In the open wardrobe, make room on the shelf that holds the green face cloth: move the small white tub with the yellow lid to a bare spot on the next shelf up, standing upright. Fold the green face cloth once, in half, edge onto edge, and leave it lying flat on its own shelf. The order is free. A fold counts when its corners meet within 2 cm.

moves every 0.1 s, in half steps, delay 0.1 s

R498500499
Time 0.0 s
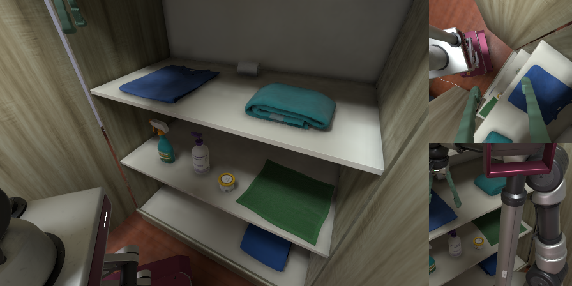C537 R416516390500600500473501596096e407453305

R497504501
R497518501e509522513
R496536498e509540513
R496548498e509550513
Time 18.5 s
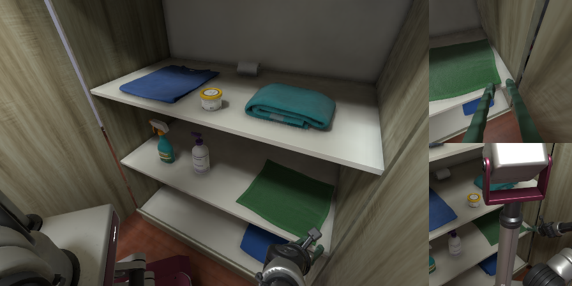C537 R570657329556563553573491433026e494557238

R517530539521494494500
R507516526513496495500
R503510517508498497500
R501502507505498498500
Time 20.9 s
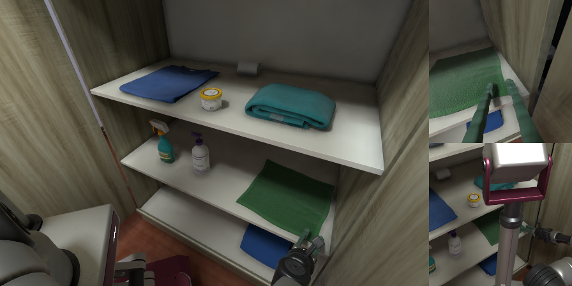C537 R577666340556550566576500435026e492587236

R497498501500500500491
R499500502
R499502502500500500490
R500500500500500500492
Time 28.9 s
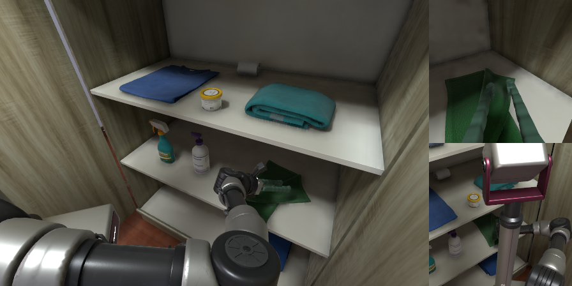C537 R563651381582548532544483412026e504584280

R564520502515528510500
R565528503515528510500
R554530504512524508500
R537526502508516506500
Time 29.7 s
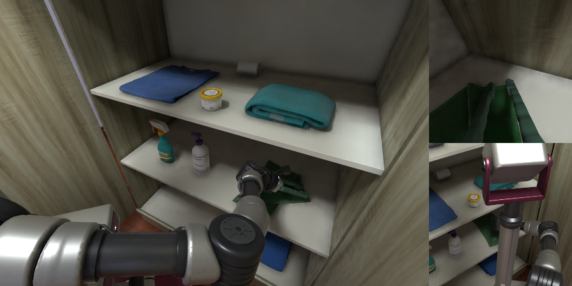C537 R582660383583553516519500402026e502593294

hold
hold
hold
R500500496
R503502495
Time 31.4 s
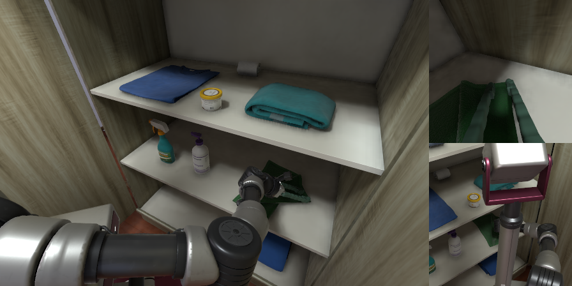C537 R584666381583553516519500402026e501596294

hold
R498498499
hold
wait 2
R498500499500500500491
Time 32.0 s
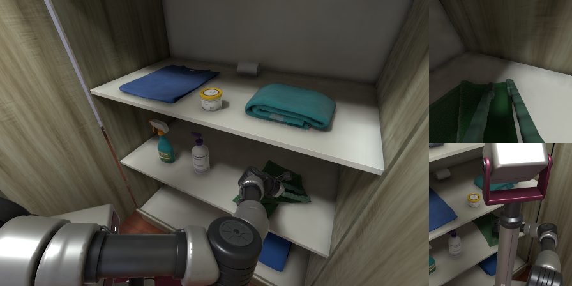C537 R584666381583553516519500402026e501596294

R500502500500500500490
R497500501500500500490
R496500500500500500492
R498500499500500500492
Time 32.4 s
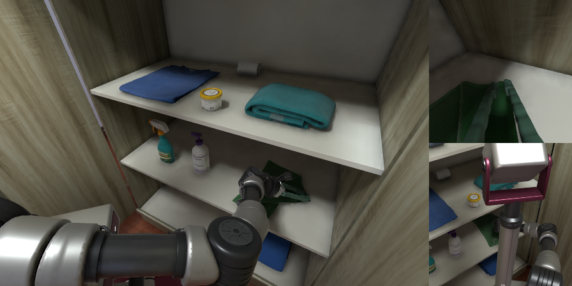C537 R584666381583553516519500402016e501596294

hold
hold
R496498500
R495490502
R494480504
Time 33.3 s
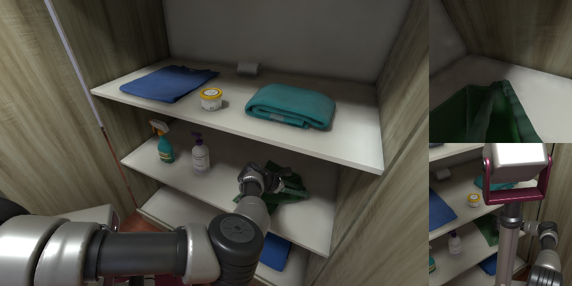C537 R583661383583553516519500402007e502593294

hold
hold
hold
R496488505498498499500
R493476510495494496500
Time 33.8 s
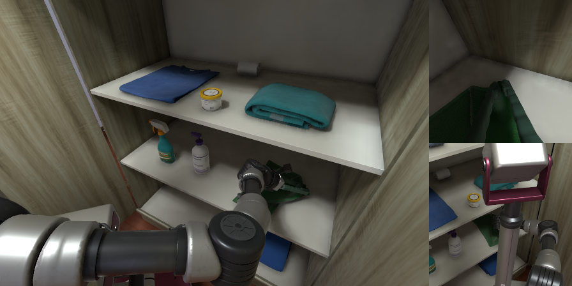C537 R583659383583553516519500402007e502592295

R489464519492486494500
R484454528488482492500
R482448538485478490500
R477450547483474489500
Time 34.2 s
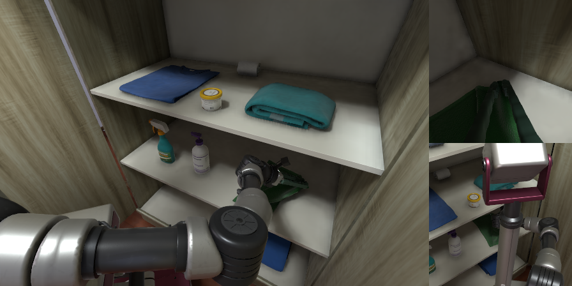C537 R581652387584551521528494404007e503587295

R475456552481472489500
R475464552481472489500
R473472556483472489500
R471480555484472488500
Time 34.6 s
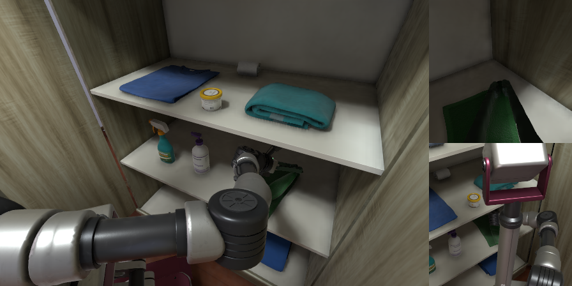C537 R576643398583547531545478413007e504578299

R472490553482472487500
R474494554481472489500e492504539
R473500551483472489500
R471506555483472489500
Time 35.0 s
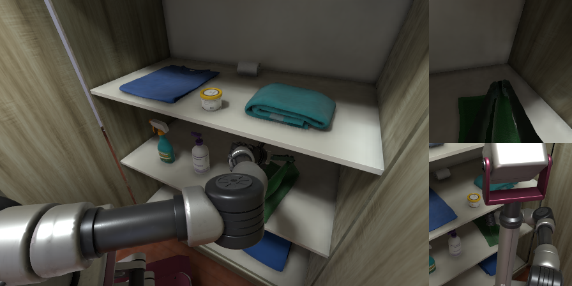C537 R571641410579545541559462428007e503574304

R472514553484472488500
R472522553482472487500
R475534548483474489500
R477542547483474489500
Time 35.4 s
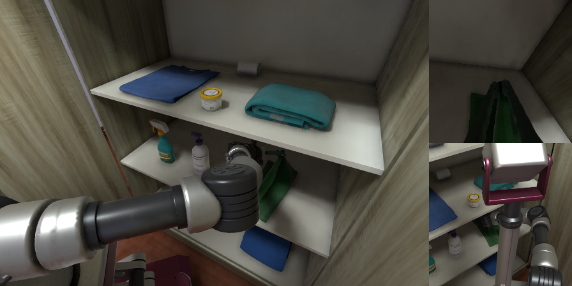C537 R565644422574544552568448448007e502574311

R482546538485476490495
R489542528488482492500
R496530513494488495500
hold
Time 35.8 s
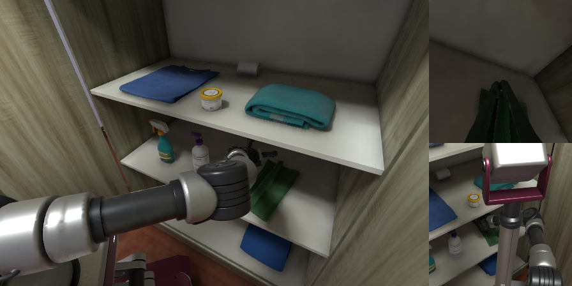C537 R562654431568545558571438465000e499578319

hold
hold
hold
hold
hold
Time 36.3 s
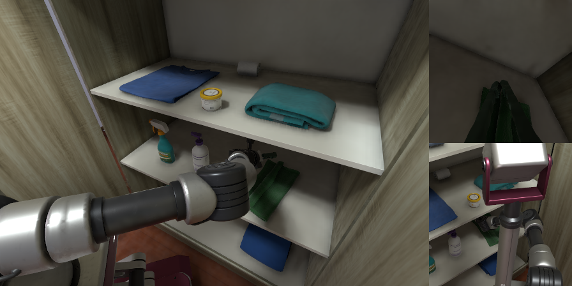C537 R562656431566545560571437468000e499579319

R496498485503502504500
R496498471506504510500
R497498452511506519500
R495500437516508528500
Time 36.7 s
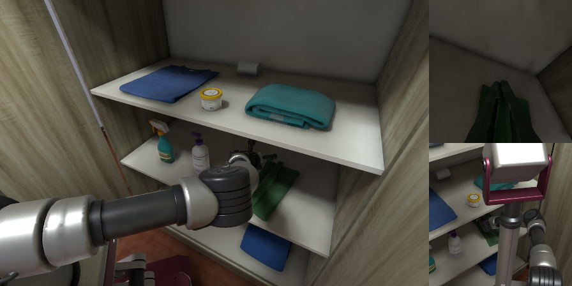C537 R562656427565546560573442465000e500579316

R494498430519510529500
R494500430517510528500
R495502428516510530500
R495500428518510531500
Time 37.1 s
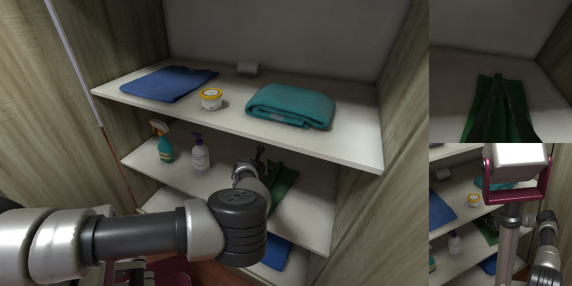C537 R561656412559552562580464453000e504578299

R494500430518510531500
R494502430516510530500
R495504437516508526500
R494508448514508522500
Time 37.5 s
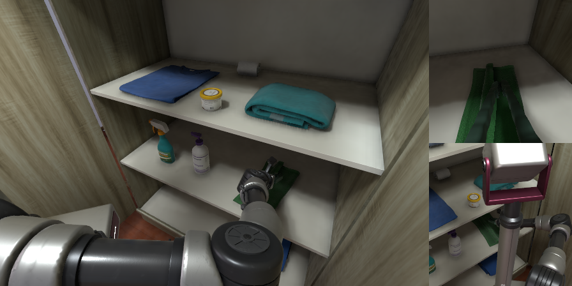C537 R561656397552556564582490443000e505578281

R493522468506504514500
R493530488502502505500
R489528499501500503500
R483518507
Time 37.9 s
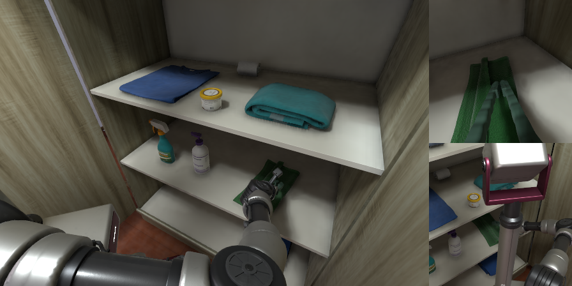C537 R559661392549557566580500441000e504582272

R472508516
R462504524
R460498527
R459496529
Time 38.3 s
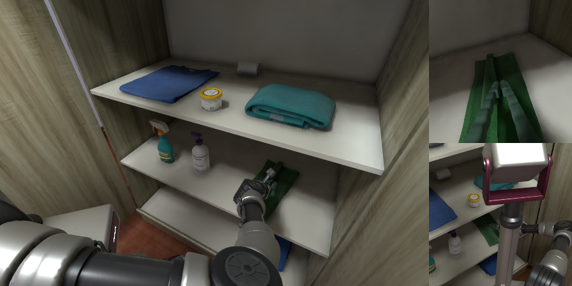C537 R554663396548557566581500441000e504586274

R457496528
R457498528
R458498526
R457498528
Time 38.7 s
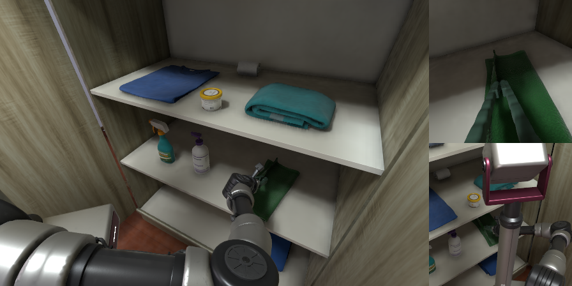C537 R545662402549557566580500441000e504588278

R459496529
R458496526
R459488520
R461476512500500500510
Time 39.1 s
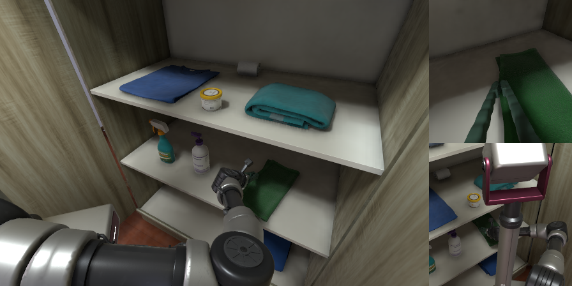C537 R537662408548557566580500441000e503590283

R464458491498500499507
R466446470498500499520
R468448442497498501500
R469460423495496502536
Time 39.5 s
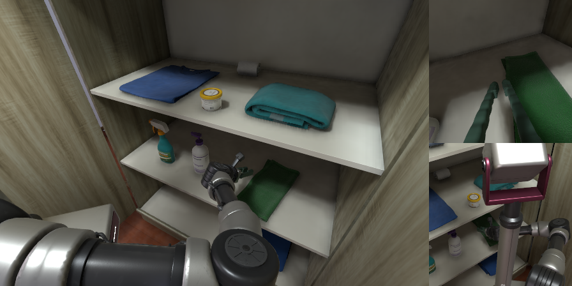C537 R529653404549558566581499441018e504585281

R469466409493494501500
R468470402490494502529e492452420
R468472400490494502500e487450422
R469472403490494502528
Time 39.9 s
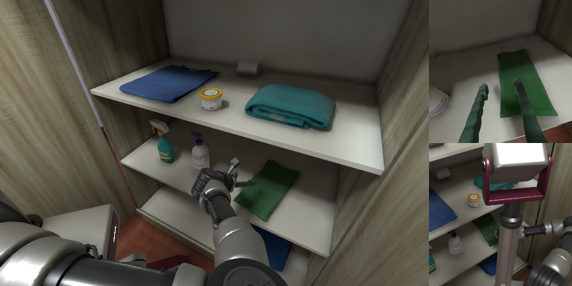C537 R523645385546562564583497444066e504574264

R469472403490494502500
R470476406490494502516
R477480424
R484486450496498500500
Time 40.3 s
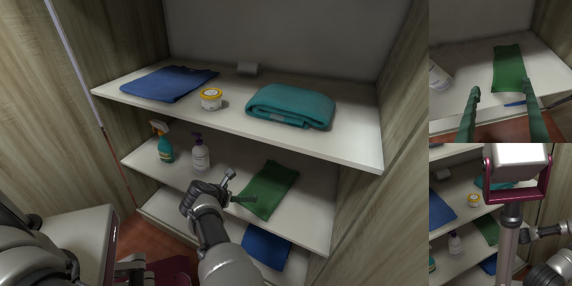C537 R516640365543566562585494448096e498561247

R492494476497498501500
R495498493
hold
hold
R507502512500502500496
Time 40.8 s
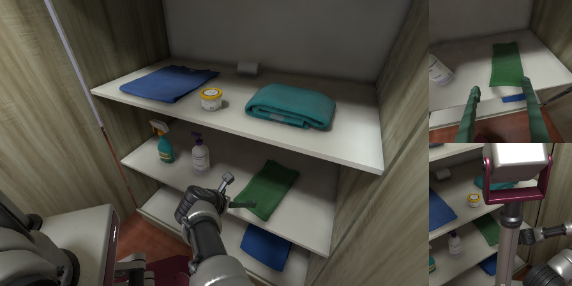C537 R515639360542567562585494448096e495557241

R517506528503502499486
R531512551504502497500
R543516568505504498489
R549518582507506499500
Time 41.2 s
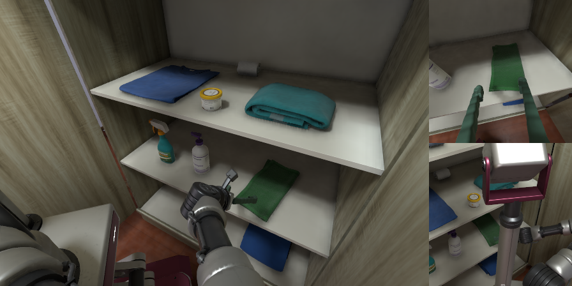C537 R519640366543565562585494447082e498560246

R553520583508506497489
R555520584508506497500
R552520585508506497488
R554518586508506497500
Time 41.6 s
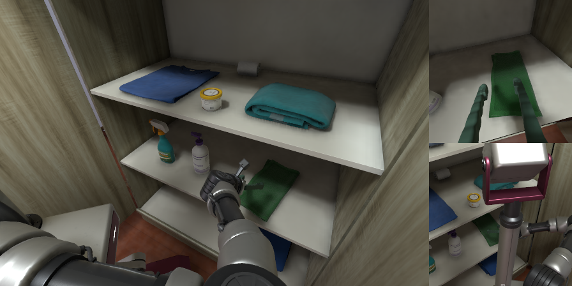C537 R531645384546562563583496444060e503569262

R555520584508506497489
R555518584509508495500
R553518583509508495490
R553520583508506497500
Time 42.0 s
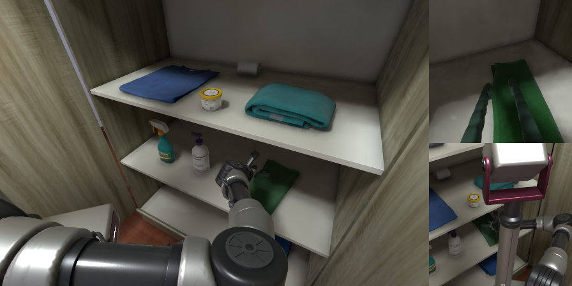C537 R543649403550558565580498440038e505578279

R551520578506504496497
R545522567504504495500
R538524554504504497500
R534524545503502499500
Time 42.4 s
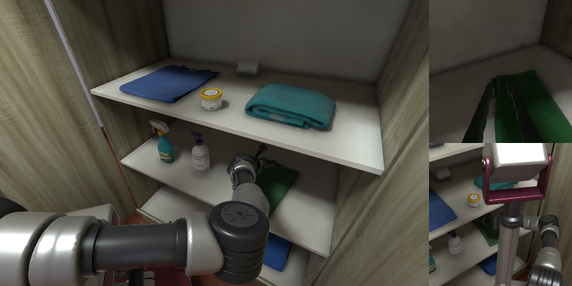C537 R555655420553554565578499437026e503585297

R527522535
R520518523
R511510514
R504504506
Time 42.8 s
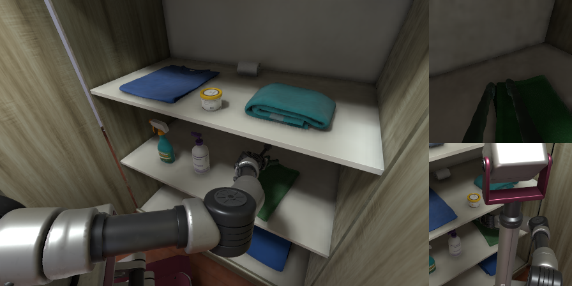C537 R562660428554553565577500436026e501589308

hold
hold
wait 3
R495502497
hold
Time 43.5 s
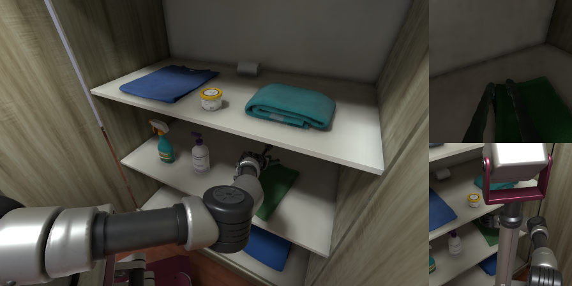C537 R563660429554553565577500436026e500589309

hold
hold
R497502496
R499506497
R502508496
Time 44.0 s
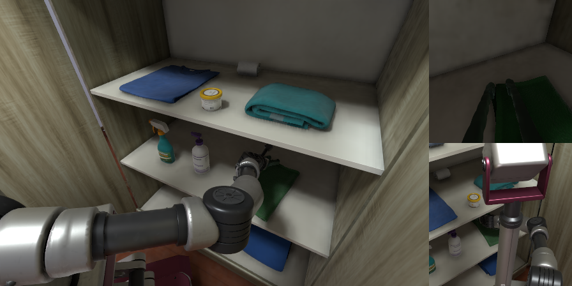C537 R562661429554553565577500436026e500590309

R499510497
R496510498
R494510499
R495510497
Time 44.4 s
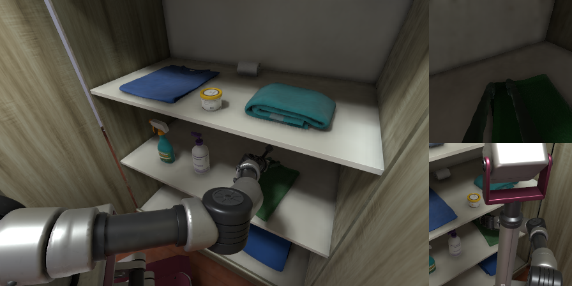C537 R563663429554553565577500436026e499591310

R495512497
R496512498
R496512498
R496496498
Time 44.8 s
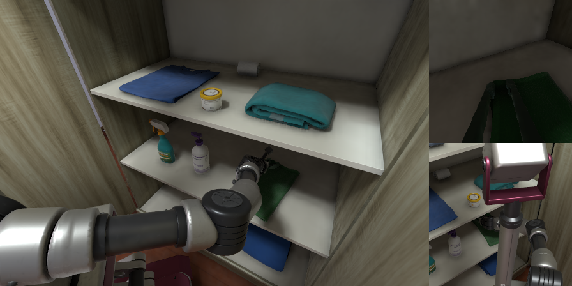C537 R563665429554553565577500436026e499593310

hold
R496500498
hold
hold
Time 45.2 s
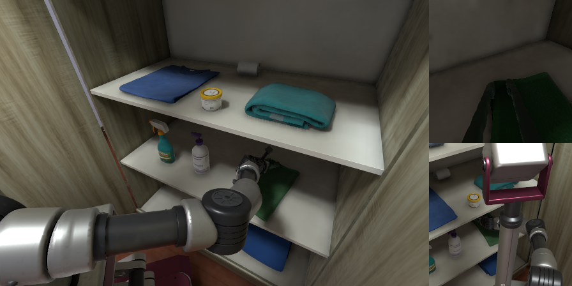C537 R563665429554553565577500436026e499593310

hold
R495498497500500500491
R496494498500500500490
R496496498500500500490
R495498497500500500492
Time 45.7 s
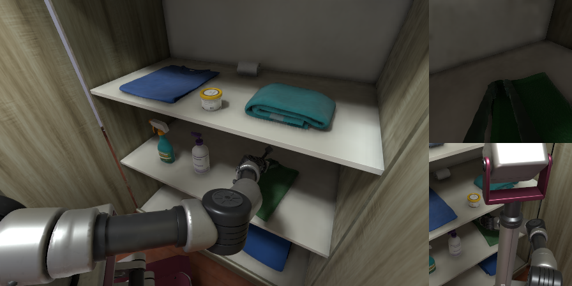C537 R563664429554553565577500436014e499593310

R495500497500500500493
hold
R496500498500500500495
R495498497
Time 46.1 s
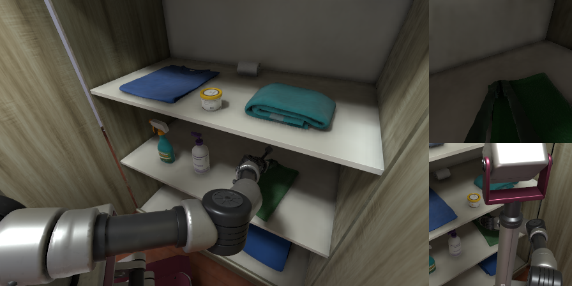C537 R563664429554553565577500436002e499593310

R491496500
R489492504
R486488506
R483486507
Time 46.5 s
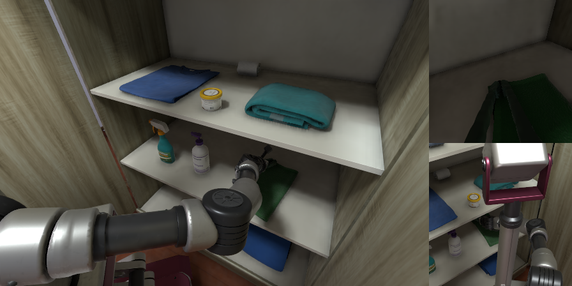C537 R562663430554553565577500436001e499592310

R487488505
R492492503
hold
hold
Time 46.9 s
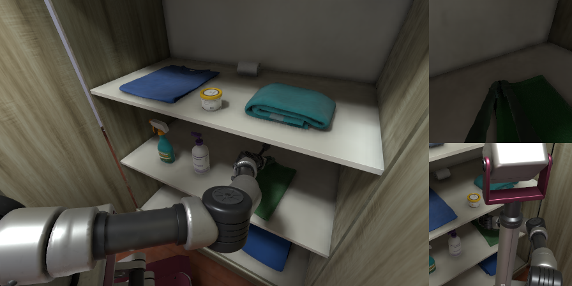C537 R560661431554553565577500436001e500591310

hold
R495488497
R494476499
R493468501
R491468505
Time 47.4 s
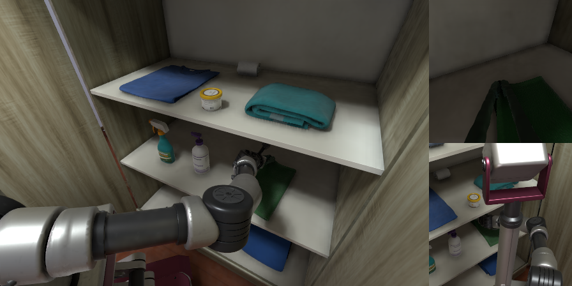C537 R560659431554553565577500436001e500589310

R486478506
R483492507
R485510508
R486522506
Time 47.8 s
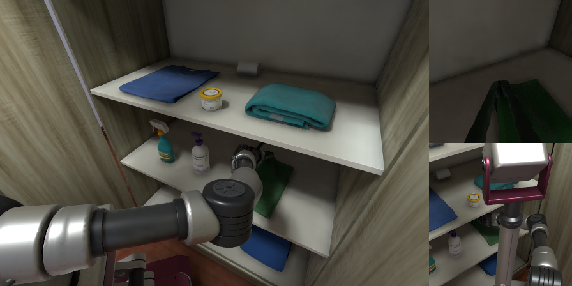C537 R558654432554553565577500436001e501585310

R489528504
R493524501
R494516499
R494508499
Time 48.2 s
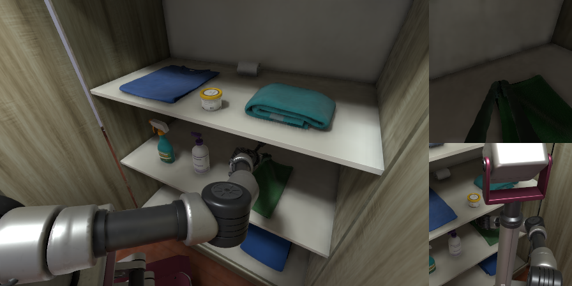C537 R557660434554553565577500436001e499590312

R496502498
hold
hold
R496502498
